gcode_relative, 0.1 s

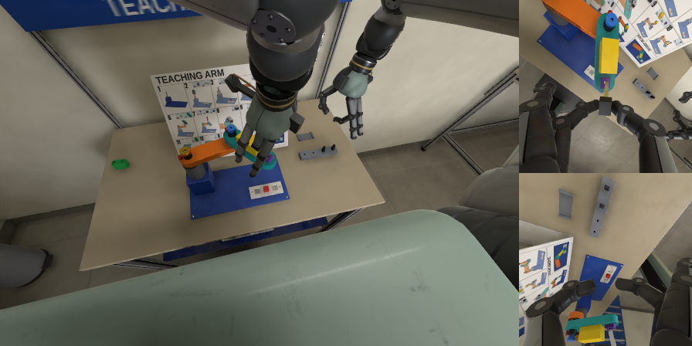R 508 -336 1072, -11 26 -96, -92 -39 0, 25, tips 0 -22 128, 23 101 131, 0 20 130, -23 103 129. L 382 -100 1171, 27 -4 -96, 59 -79 20, 12, tips 0 15 144, 23 -79 145, 0 -14 146, -23 -84 143. Base. Camera 120 -18 1487, 49 -11 -86, -22 -98 0

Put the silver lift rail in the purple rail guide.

T2 G91 G1 X-0.2 Y0.0 Z-1.0 A0.0 B-0.2 C0.0 S0.2
